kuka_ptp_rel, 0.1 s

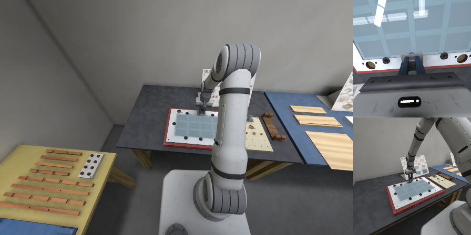R joints 2 38 103 0 39 2, 594 -20 81, -1 0 -100, 7 100 0, 17. Torso joints 513. Base. Camera 0 152 738, 63 2 -78, 3 -100 0

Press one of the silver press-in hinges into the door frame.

PTP_REL {A1 -2.37, A2 0.70, A3 -1.37, A4 0.01, A5 0.66, A6 2.37}
GRIP(0.0)
